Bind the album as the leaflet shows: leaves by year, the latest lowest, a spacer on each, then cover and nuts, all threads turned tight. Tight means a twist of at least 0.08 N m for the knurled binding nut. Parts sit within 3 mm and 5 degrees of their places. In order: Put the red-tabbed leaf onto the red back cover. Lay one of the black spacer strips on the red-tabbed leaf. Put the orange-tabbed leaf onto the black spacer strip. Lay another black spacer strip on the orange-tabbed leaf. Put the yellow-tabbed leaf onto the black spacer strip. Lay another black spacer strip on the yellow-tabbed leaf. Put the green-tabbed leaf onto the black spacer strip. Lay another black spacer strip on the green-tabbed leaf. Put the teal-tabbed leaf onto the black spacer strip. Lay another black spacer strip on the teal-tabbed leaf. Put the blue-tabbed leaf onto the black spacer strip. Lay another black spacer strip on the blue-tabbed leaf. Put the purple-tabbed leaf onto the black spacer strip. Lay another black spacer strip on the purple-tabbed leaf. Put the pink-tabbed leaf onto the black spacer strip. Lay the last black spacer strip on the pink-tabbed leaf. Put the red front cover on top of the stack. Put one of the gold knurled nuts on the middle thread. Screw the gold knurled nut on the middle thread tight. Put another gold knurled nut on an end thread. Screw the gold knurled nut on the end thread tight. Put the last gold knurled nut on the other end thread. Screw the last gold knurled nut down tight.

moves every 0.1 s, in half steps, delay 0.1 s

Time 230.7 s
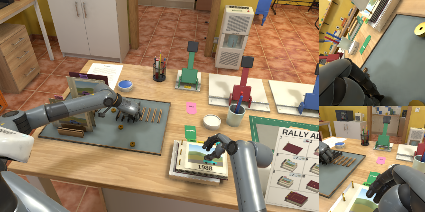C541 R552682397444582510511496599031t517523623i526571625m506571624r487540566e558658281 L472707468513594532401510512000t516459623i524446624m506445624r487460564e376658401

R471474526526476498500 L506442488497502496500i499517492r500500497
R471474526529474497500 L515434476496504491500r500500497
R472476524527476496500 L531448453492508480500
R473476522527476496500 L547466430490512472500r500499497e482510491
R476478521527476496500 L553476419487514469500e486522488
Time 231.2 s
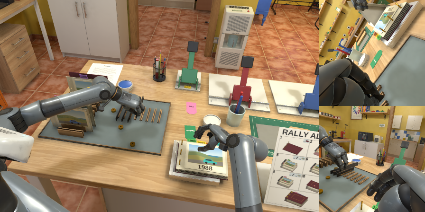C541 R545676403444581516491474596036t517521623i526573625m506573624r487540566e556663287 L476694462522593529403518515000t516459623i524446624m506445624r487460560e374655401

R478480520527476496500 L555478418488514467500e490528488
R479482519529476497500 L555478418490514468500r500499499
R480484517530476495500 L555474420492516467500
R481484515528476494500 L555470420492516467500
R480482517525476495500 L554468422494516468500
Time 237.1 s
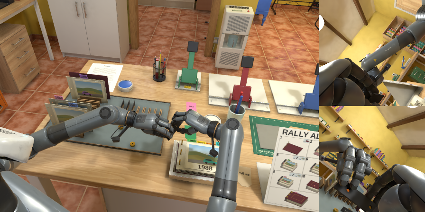C541 R523673421438568539440427532020t517527623i525564625m506563625r487542557e542672315 L511673411581558498446577535012t516467623i525439625m506439624r487460566e380679392

L488490505500500504500
L478478511499500511500
L479472519500498522500
L488472528499496533500
R502502496498498495500 L497474532499494538500
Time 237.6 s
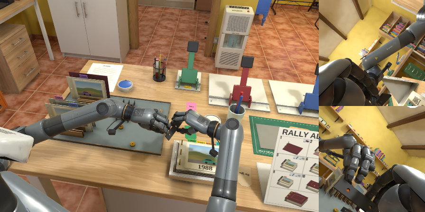C541 R523673421438568539440427532020t517527623i525564625m506563625r487542557e542672315 L508669413576565498439572534012t516467623i525439625m506439624r487460566e377672395

R505506494497494489500 L502478535500494538500
R505508491494490481500 L507480535500494538500e531424532
R504512488491488473500 L509482534500494538500
R506514488490486468500 L512482533500494538500
R507514486490486468500 L513484531500494538500
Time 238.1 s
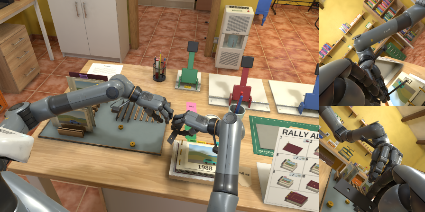C541 R525676418448579531427439531020t517527623i525564625m506563625r487542557e543668316 L508664423546589500415544530012t516467623i525439625m506439624r487460566e384652405

R507516486489486469500 L515484532500494538500
R507518486490486470500 L515486532500494538500
R507518486490486470500 L517488533500494538500
R506520485489488469500 L516488531502496535500
R506522485490488468500 L513490523501496528500
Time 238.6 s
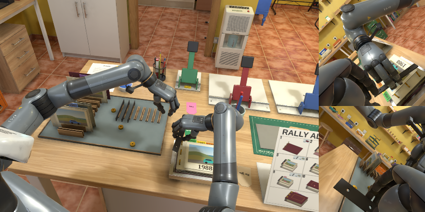C541 R528681414469594517409466525020t517527623i525564625m506563625r487542557e545661319 L511661432512599500404511525013t516467623i525439625m506439624r487460566e403637407

R506524485489486469500 L509492514502496519500
R503528486490486472500 L504496506
R501532489492488476500 L500498504501500503500
R501526494495492484500
R502516496497498492500
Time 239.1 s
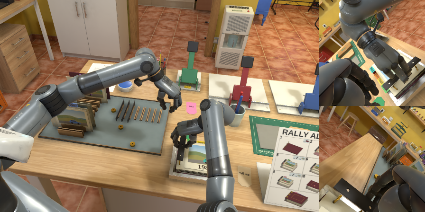C541 R529689410493600506402492515020t517527623i525564625m506563625r487542557e544658321 L513660434500600500403500524012t516467623i525439625m506439624r487460566e414631404

R501508498499500497500 L501500498
hold
hold
hold
R497506501497498501500
R495512502496496500500
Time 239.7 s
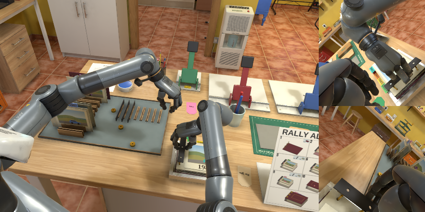C541 R530691410495600505401494515020t517527623i525564625m506563625r487542557e544659322 L513660434500600500403500524012t516467623i525439625m506439624r487460566e414631404

R495510502496498500500
hold
R501500498
hold
hold
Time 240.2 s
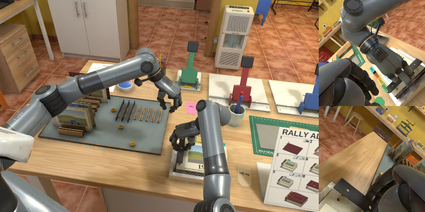C541 R529693410495600502401494514020t517527623i525564625m506563625r487542557e543658323 L513660434500600500403500524012t516467623i525439625m506439624r487460566e414631404

hold
R500502500
R500506500500498500500
R500508500
R500508500e504494497
R500510500e502498496
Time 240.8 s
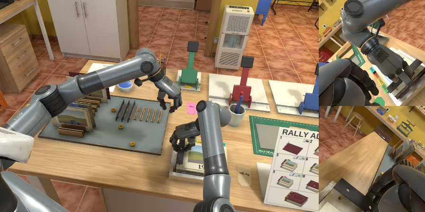C541 R529694410495600502401494513020t517527623i525564625m506563625r487542557e543659323 L513660434500600500403500524012t516467623i525439625m506439624r487460566e414631404

R500508500
hold
hold
hold
R500508500 L486500502499496497500
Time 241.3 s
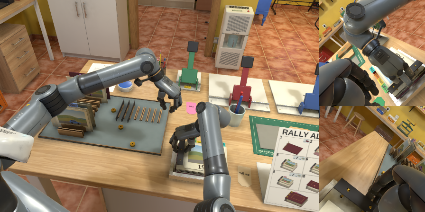C541 R529695410495600502401494513020t517527623i525564625m506563625r487542557e543659323 L513660434500600500403500524012t516467623i525439625m506439624r487460566e414631404

R500514500 L470502507497488496500
R498518499 L443506514496480495500
R498516499t500507498i500497499m500497498r500501499 L421508518496472494500e399512513
R500510500t500502500i500499500m500499500r500501500 L407508520495466493500e382508507
Rt500499500i500501500m500501500r500499500 L402506519495466493500
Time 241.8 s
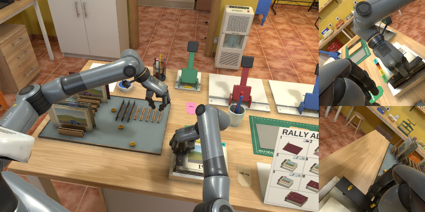C541 R529699410495600502401494513020t517527623i525564625m506564625r486543557e543660323 L499661437504600499400504507012t516467623i525439625m506439624r487460566e399634407

R500506500t500498500i500501500m500501500r500499501 L401506521495466493500
R500504500t500498500i500502500m500502500 L403508522495464493500
R501498498500502500500t500497500i500502500m500502500 L401506521494464495500
R503490499499504502500t500493500i501507500m500507500r500500501 L401504519496466495500
R508476497497512505500t500492501i501507500m500507500r500499505 L398502519496464495500e408474455
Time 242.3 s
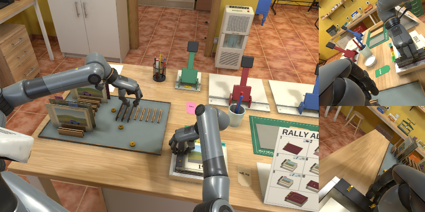C541 R529698410495600502401495514026t517525623i525567625m506567625r487542558e543660323 L472662443511599497404509473012t516467623i525439625m506439624r487460566e368635402

R513464493494520508500t500497500r500498506 L398502519496464495500e411462445
R517466489491528509500r500499506 L399500518495464497500
R519474489490532511500r500500504 L400500516496464498500
R521478490490532511500r500500503 L405498514498464499500
R519484489490532511500 L408500513498464499500
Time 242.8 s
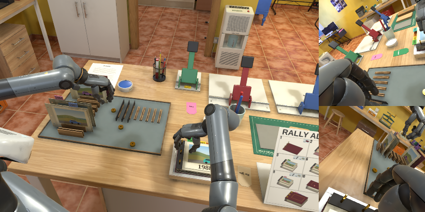C541 R533691408487599498408489537036t517520623i526573625m506573625r487540565e546659319 L445663447515599498419511442012t516467623i525439625m506439624r487460566e345625388

R521486490490534511500 L411500511498464499500
R521490490490532511500 L417500509497464501500
R522492489490532511500 L425498506498464504500
R520492488489532512500e516502465 L430498505500464504500
R519492489489532512500e514500464 L436498501500466504500
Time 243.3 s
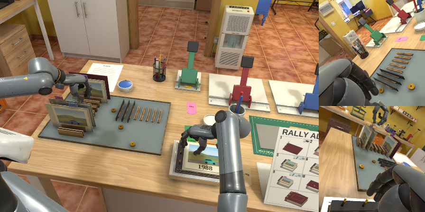C541 R538687405475597494425485564036t517520623i526573625m506573625r487540566e550661311 L423662450514599502443510418012t516467623i525439625m506439624r487460566e335612371

R519492489490532511500 L442498499502466505500
R519494489490534511500 L449498499501464507500
R519496489490534511500 L452502498500464509500
R522496489492532512500 L455506500501466507500
R520496488492532512500 L458512499501470507500
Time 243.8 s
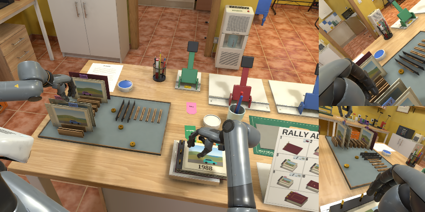C541 R543685402463593495450485585036t517520623i526573625m506573625r487540566e553662302 L408662449506600506472508404012t516467623i525439625m506439624r487460566e334603360

R520496488490532511500 L470518498501478507500
R519496489490532511500 L485520499500486504500
R519496489490532511500 L496516500
R519498489489532512500
R518498487489532512500
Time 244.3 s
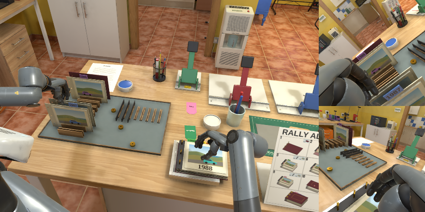C541 R548684399452588500480490597036t517520623i526573625m506573625r487540566e555663292 L402666449502600507487507401012t516467623i525439625m506439624r487460566e334602359

R518498487490532511500
R518498487490532511500
R517498489490530511500
R514498491492524507500
R509500496495516504500e505490482
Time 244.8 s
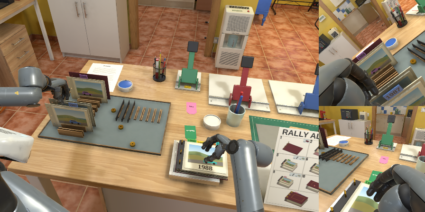C541 R552683396444583507510498600036t517520623i526573625m506573625r487540566e557662283 L402666449502600507486507401012t516467623i525439625m506439624r487460566e334602359

R505500498499508502500
hold
hold
L499512502
L499524502
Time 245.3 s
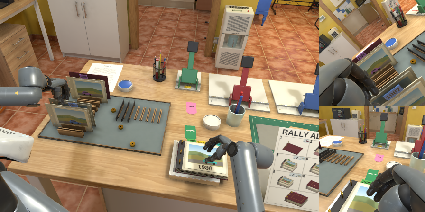C541 R553683396444582509515500599036t517520623i526573625m506573625r487540566e557661281 L402667449502600507486507401012t516467623i525439625m506439624r487460566e334602359

L501540503
L504548502
L502544501
L501530503
L502516501
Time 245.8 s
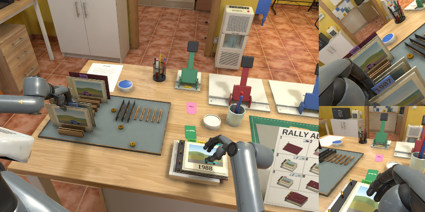C541 R553683396444582509515500599036t517520623i526573625m506573625r487540566e557661281 L402677450502600507486507401012t516467623i525439625m506439624r487460566e334605363

hold
hold
Lt501498500i500503500m500502500
Lt501496500i500505500m500504500
Lt500496500i499505500
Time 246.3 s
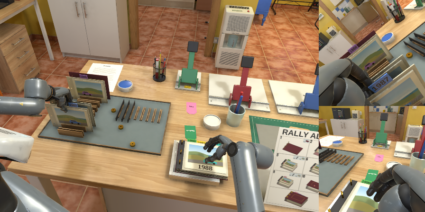C541 R553683396444582509515500599036t517520623i526573625m506573625r487540566e557661281 L403678450502600507486507401010t517467623i525440625m506440624r487460566e334606364

Lt500496500i499506499m500504500
Lt500496500i500504500m500504500
Lt500496500i500500499m500504500
Lt501495498i500504498m500502499
Lt502483493i499510496m500507496r500499498
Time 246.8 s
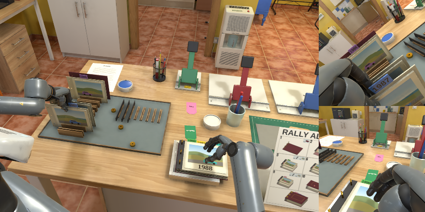C541 R553683396444582509515500599036t517520623i526573625m506573625r487540566e557661281 L403678450502600507486507401002t517462624i524443625m506444625r487460566e334606364

Lt504472486i499516493m500513492r500500497
Lt504470485i499517493m500514492r500500497
Li499517492m500514492r500500497
Lr500500497
R501498498499500502500t500502500i500496499m500496499 L498498499r500500497
R501494498500500504500t500508500i499491499m500490499 L498492499r500500497
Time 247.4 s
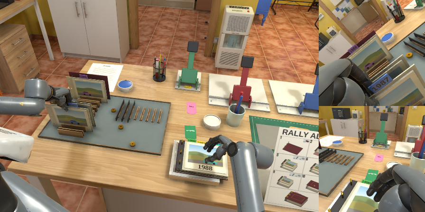C541 R553683396444582509515500599036t517520623i526573625m506573625r487540566e557661281 L403678450502600507486507401000t516460623i524445624m506445624r487460562e334606364

R504486500503502511500t500506500i499494500m500495500 L501484498
R508478502508502520500t500508499i500497500m500497499r500500499 L505468498r500499498
R511470501510502525500t499500500m500498500r500500501 L508452497
R513466500511504531500t500502500i500496500m500495500 L514430498
R513466500512504533500t500502500r500500501 L521414498497500501500r500499499
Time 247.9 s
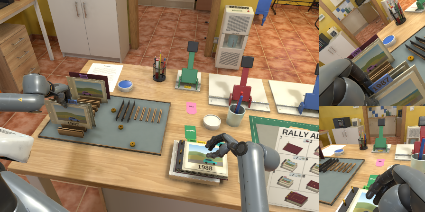C541 R555678396433573513517497599021t517528623i525566624m506566624r487540566e557662281 L403672450502600507486507401000t516460623i524445624m506445624r487459558e334604362

R513468497511502535500t500503500i500496500 L541414494
R513470496510502532500t500503500 L565428491498502499500
R515472497510502532500t501509498i500495499m500495498r500500498 L589454489
R515474497511500535500t500500501i500500501m500501500r500500499 L603478488498504499500
R518476496511500535500t500503500i500498500m500498500 L610494487496504498500e553582603
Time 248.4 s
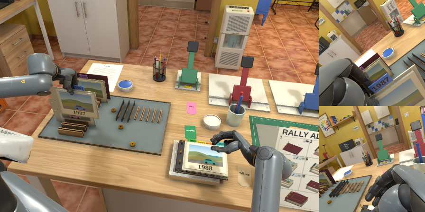C541 R558669396415548522521493598011t517533623i525561624m506560624r487540567e555667283 L417653448502600506486506401000t516460623i524445624m506445624r487458557e336612371

R519478494512500533500t499497501i500502500m500502501r500500501 L610502482497504496500e563572591
R520480492512500533500 L609502475500504491500e566554572
R521480490512498533500 L605502471500506487500
R524480488512498533500m500501500 L602500467500508482500
R526482489512496533500 L599500465502510479500
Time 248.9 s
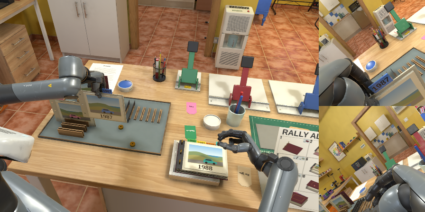C541 R562662394405516525523489597012t517532623i525561624m506561624r487540567e552672286 L446653443509600503482505402000t516460623i524445624m506445624r487458557e352629394

R531486489512496533500 L597498460503510472500
R531486487512496533500 L596496457503510468500
R530484486513496531500 L594494454501512467500
R523484490512496529500 L590494452502512465500e534534513
R508486493507496522500 L589492449503512463500e533538510
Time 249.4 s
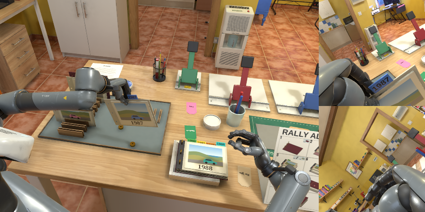C541 R570657390404484522524485596013t517532623i525562624m506561624r487540567e549675292 L474652432534594503475512404000t516460623i524445624m506445624r487458557e365639401

R495488497504498513500 L588490446503510463500e542542510
L587486441501506462500e549546509
L582484436501502462500e557546507
L574478430499496466500e567542505
L569474423498492470500e581534504
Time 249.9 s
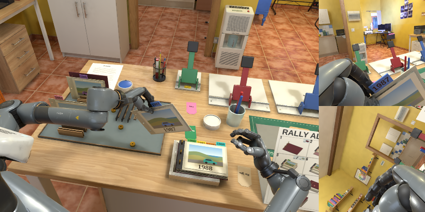C541 R571654390406472519525483595013t517532623i525562624m506561624r487540567e548676293 L498648418563578502475523406000t516460623i524445624m506445624r487458557e378650404

L568476425496488473500e589528501
L566484433498488479500e592520496
L555494454498494486500t506472486i499517493r500499499e571512494
L539502477e543504495
R497498501 L517504493
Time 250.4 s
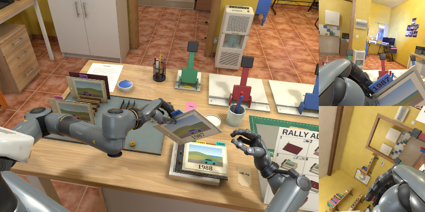C541 R571654390406472519525483595013t517532623i525562624m506561624r487540567e548676293 L517643400578562506488524404000t516460623i524445624m506445624r486458557e401656404

hold
hold
L500498500
R498500499
R489502503501500503500
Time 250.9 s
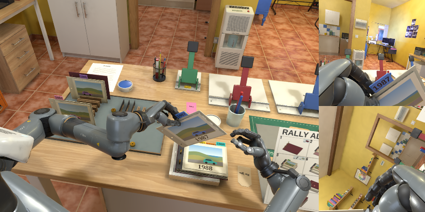C541 R571654390406472519525483595013t517532623i525562624m506561624r487540567e548676293 L519644400578562506488524404000t517460623i524445625m506445624r486457556e403656403

R477500506500498504500 L498500499501498498500
R461500509500498504500
R453498512502498505500 L498500499500500500500
R460496509502500505500
R470494505e485520494
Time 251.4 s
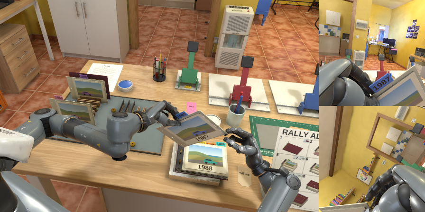C541 R564654392407469518524484596013t517532623i525562624m506561624r487540567e546681291 L519644400578562507489524404000t517460623i524445625m506445624r486457556e403656403

R485496503499500502500e489514499 L500498500
R496498500
hold
Rt500503500i500498500m500498500 Li499518492
Rt500505500i500496500m500495500
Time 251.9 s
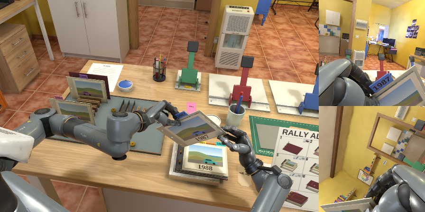C541 R560653392407467518525484596013t517532623i525562624m506561624r487540567e543684290 L519644400578562507489524404000t517460623i524445625m506445624r486457556e403656403

hold
Rt500504500i500496500m500495500
Rt500504500i500496500m500495500
Rt500501500i500496500m500499500
Rt500499500i500495500m500501500
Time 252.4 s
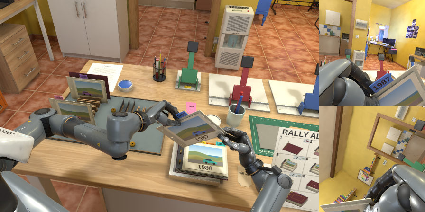C541 R560653392407467518525484596003t517537624i524557625m506556625r487540567e543684290 L519644400578562507489524404000t517460623i524445625m506445624r486457556e403656403

Rt501507498i500498499m500496498
Rt502521492i499493496m500490495r500500498
Rt504532486i499487494m500485493r500500497
Rt505533484i499485493m500484492r500500497 Lt504478490i499514494m500510495
Rt505531484i499484493m500484491r500500497 Lt501492497i500505498m500503498
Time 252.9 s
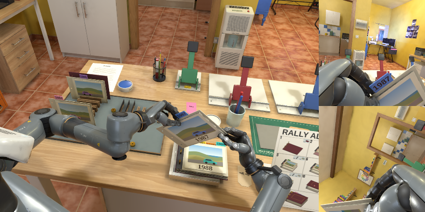C541 R560653392407467518525484596000t516539623i524555624m506555624r487540565e543684290 L519644400578562506489524404000t517460623i524445625m506445623r486457556e403656403

Rr500500497 Lt500501500i500499500m500499500
Rr500500497 Lt500501500i500499500m500499500
Rr500500497 Lt500501500i500499500m500498500
Lt500502500i500498500m500498500
Rt505530485r500501497 Lt500503500i500496500m500496500
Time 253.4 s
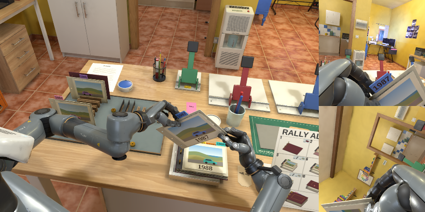C541 R560653392407467519525484596000t516540623i524555624m506554624r487540560e543684290 L519644400578562507489524404004t517463623i524442625m506443624r486457556e403656403

Lt500503500m500498500
hold
Rr500501499
L498498499
L488490501501502503500
L477482502503504504500
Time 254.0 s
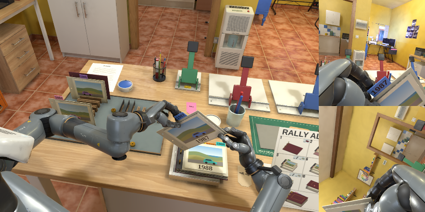C541 R560653392407467518525484596000t516540623i524555624m506554624r487542557e544684290 L519644400578562507489524404011t517466623i525439625m506440624r486457556e403656403

L473478504506514510500m500499500r500502504
R500500500 L476480508510522516500t500501500r500501505
R508506497495500502500 L486486511512528520500m500499501r500501505
R517514493489500503500 L496494512512528520500m500499501r500501506
R528520485482502509500 L503498511511528522500
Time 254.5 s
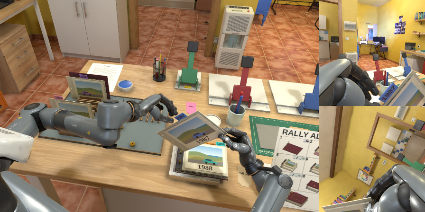C541 R560653392407467519525486596000t516540623i524555624m506554624r487542557e544683290 L514639401572570500472529408012t517467623i525439625m506439624r487458561e395651405

R536524478473502513500 L506500510511530522500r500501504e486462506
R536524474469502516500 L508502511514530521500e488462505
R532522474468502515500 L507504513514530521500
R526520475467506512500 L508504511513530518500t500501501
R524518476465508511500 L508504511513530518500
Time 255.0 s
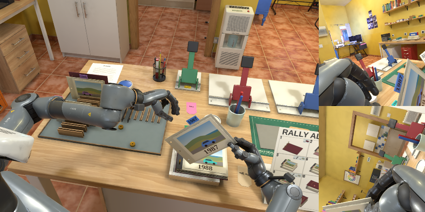C541 R569660387412463529527512596000t516540623i524555624m506554624r487542557e547681281 L515640403556583491442531424012t517467623i525439625m506439625r487460567e392642407

R517514475467510512500 L507506513516530517500
R513510475468514510500 L507506513516530517500
R509510478467516508500 L505506512517530515500
R506508479467514508500 L505504512516530513500
R505506478467516508500 L504506513516532513500
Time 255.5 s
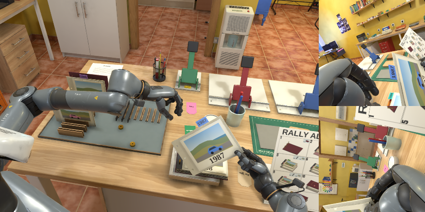C541 R574664381420467550534544583000t516540623i524555624m506554624r487542557e549675264 L516642406539591490419529449013t516468624i525439625m506439625r487460567e393636407

R504506479468516506500e514434442 L505506512516532513500
R504504479469516504500 L503506511519532512500
R502504479469516504500 L503508513519532512500
R501504480468518506500 L504512513517530511500
R499504484468518506500 L506516514517530511500
